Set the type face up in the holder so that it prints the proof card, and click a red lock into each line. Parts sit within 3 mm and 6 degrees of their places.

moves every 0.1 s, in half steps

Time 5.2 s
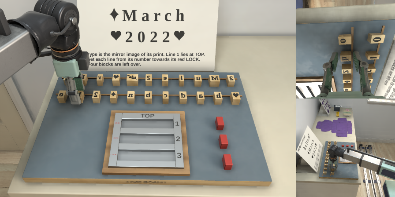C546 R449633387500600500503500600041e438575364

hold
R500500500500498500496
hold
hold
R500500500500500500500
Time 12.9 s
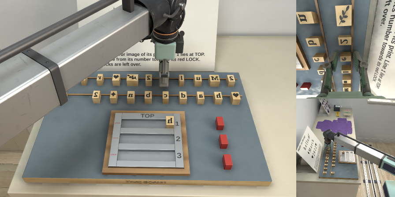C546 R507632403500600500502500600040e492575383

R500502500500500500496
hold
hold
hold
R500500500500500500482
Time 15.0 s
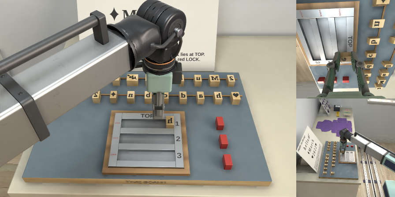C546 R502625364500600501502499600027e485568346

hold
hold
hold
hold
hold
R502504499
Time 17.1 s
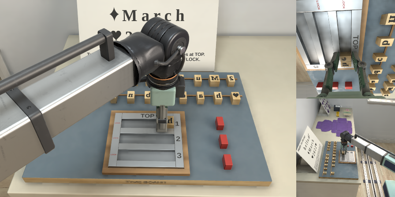C546 R505631362500600500502500600034e487574345

R501480502
R501460506
R513450536
R524454571500500500506
R537468607
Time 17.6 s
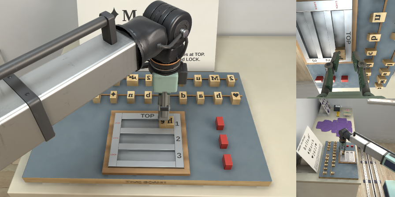C546 R506625368500600500502500600034e488569348

R545482626
R548492636
R549500637
R546506630
R540514617
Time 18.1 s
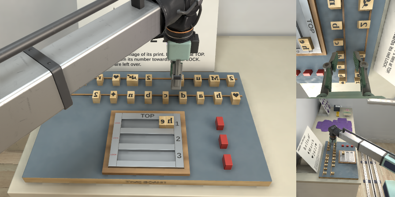C546 R515623393500600499502501600040e498567372

R531522588
R522528559
R512524530
hold
hold
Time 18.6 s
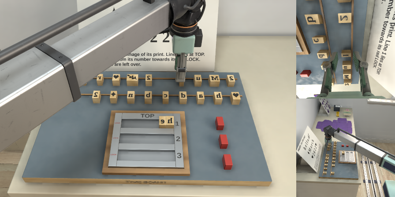C546 R519627402500600500502500600040e502571384

hold
hold
R500510500
R501520502
R501528502
R501528502
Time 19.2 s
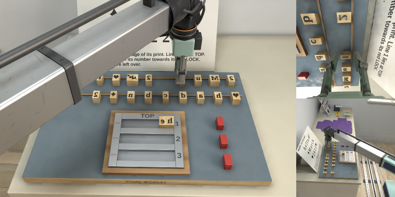C546 R519630403500600500502500600040e502573384

R500520500
R500512500
hold
hold
R500502500500500500496
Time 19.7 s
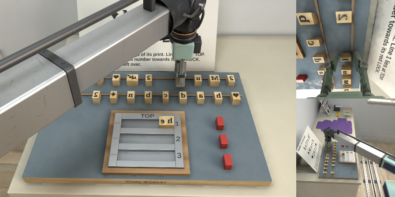C546 R519633403500600500502500600040e502575384

hold
hold
hold
R500500500500500500482
hold
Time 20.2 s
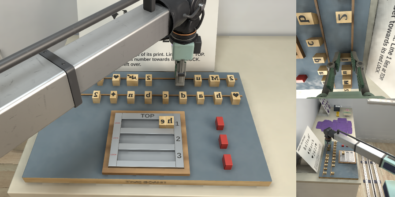C546 R519633403500600500502500600027e502575384

hold
hold
R500488500
R500468500
R493446488
R482430464
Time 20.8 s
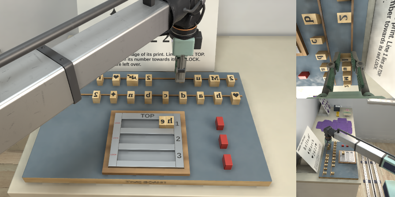C546 R519628402500600500502500600027e502572384

R466436434
R452456406
R440476389
R436492378
R434498374
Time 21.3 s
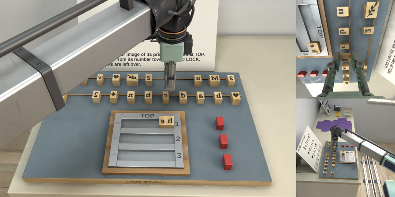C546 R509621384500600500502500600027e493565368

R434500374
R439508383
R448522399
R464536424
R481542453
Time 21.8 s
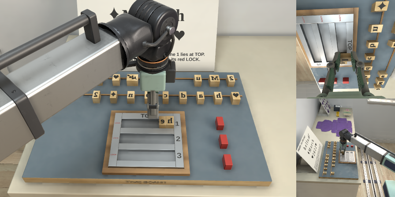C546 R499624364500600500502500600027e482567347

R493538479
hold
hold
hold
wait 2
R500502500
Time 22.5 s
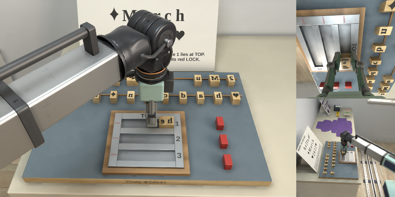C546 R499628362500600500502500600027e481571344

R502508499
R503512501
R504514500
R504514500
R506514499
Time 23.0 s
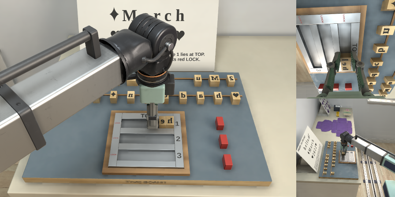C546 R499630362500600500502500600027e482573345

R506510499
R506508499
R504504500
R504502500
hold
hold
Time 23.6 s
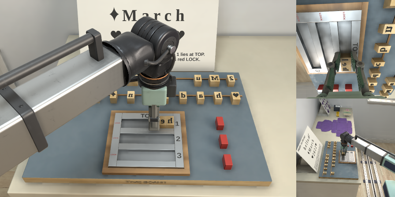C546 R500631362500600500502500600027e483574344

R503500501500500500510
R501500502500500500507
hold
R500500500
R499496498
R498478501
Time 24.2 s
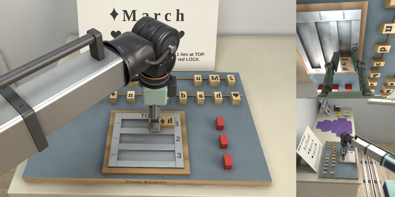C546 R500631362500600500502500600034e483574345

R491458505
R466450528
R435456552500500500506
R410472576
R393484587
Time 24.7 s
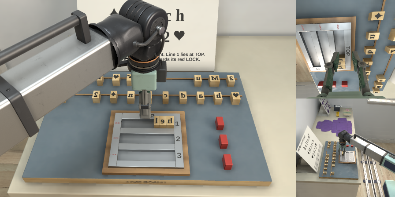C546 R493624368500600500502500600035e476568350

R387494593
R384498595
R384500595
R384500595
R384500595
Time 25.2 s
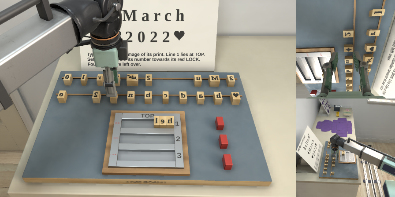C546 R471623386501600499502500600040e458567365

R385502594
R391506588
R404514579
R428522559
R453528538
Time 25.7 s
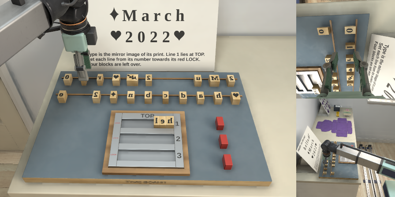C546 R452625402501600499502501600040e441568380

R475522521
R489514509
hold
hold
hold
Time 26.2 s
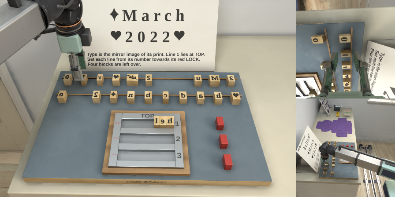C546 R448627404500600500502500600040e438571382

R500512500
R500522500
R500528500
R497526499
R497520499
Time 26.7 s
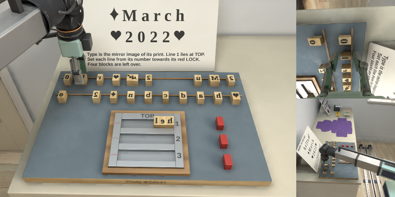C546 R448631404500600500502500600040e438574382

hold
R500506500
hold
R500502500500502500496
hold
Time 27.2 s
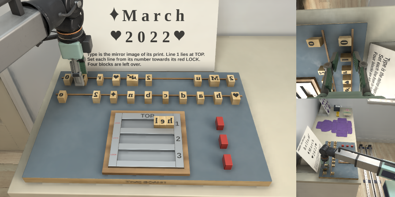C546 R448633404500600500502500600036e438575382

hold
hold
R500500500500500500482
hold
hold
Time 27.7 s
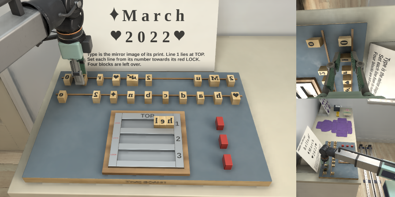C546 R448633404500600500503500600027e438575382

hold
R500496500
R500476500
R505454497
R524436477
R550430454
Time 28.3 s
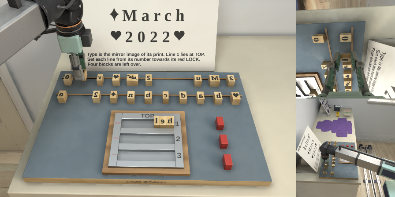C546 R450626403500600500503500600027e439571381

R577448429
R595468412
R606488402
R613496398
R613498395
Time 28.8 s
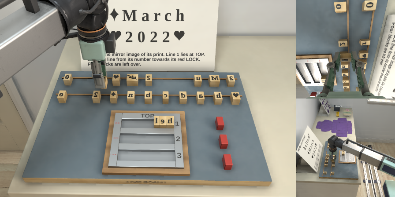C546 R468621386500600500503500600027e453565367

R613500395
R613500395
R611502399
R602514408
R589528421
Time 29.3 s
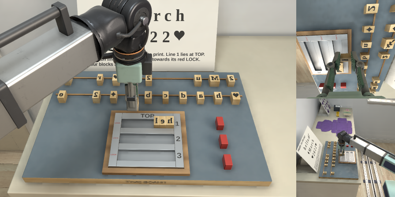C546 R489622367500600500503500600027e471565350

R562538447
R536542471
R516532488
hold
hold
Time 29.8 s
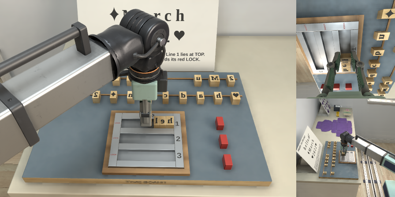C546 R495628362500600500503500600027e478571344

hold
R500502500
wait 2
R500504500
R502510499
R503514498
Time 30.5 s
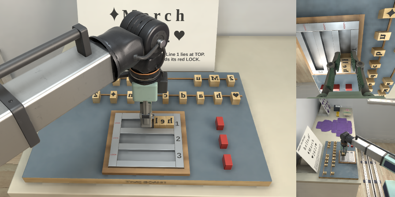C546 R495629362500600500503500600027e478572344

R506516499
R506514499
R506512499
R504508500
R504506500
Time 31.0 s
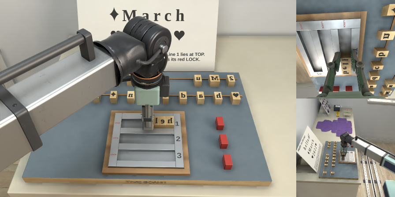C546 R497631362500600500503500600027e479574344

R504502500
hold
hold
hold
R503502501500500500510
R503502501500500500507
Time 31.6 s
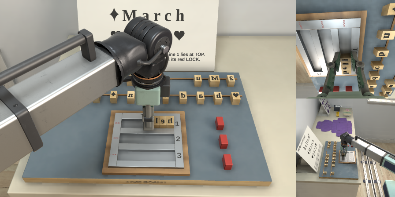C546 R497631362500600500503500600028e480574344

hold
hold
R498488501
R498468501
R477452508
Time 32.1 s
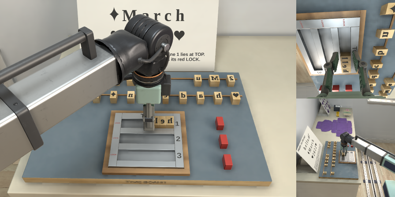C546 R497629362500600500503500600035e480573344

R444450522
R409462537500500500506
R383476549
R370488554
R367496556
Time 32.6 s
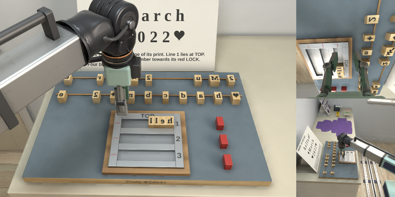C546 R479623370500600500503500600040e466567349

R365500557
R365500557
R364500556
R364500556
R370504554
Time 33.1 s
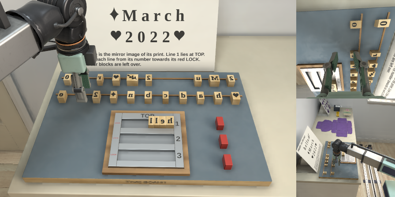C546 R453623380500600500503500600040e443567358

R381510550
R403520540
R431528527
R459526516
R480518509
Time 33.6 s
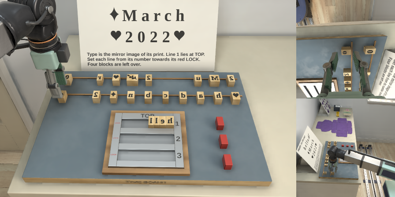C546 R437627387500600500503500600040e428570364

hold
hold
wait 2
R499510498
R499522498
R499528498
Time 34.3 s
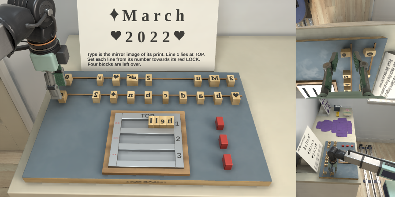C546 R437629387500600500503500600040e427572364

R500528500
R500520500
R500512500
hold
hold
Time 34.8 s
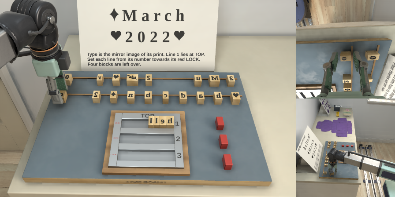C546 R437632387500600500503500600040e427575364

R500502500500500500496
hold
hold
hold
R500500500500500500482
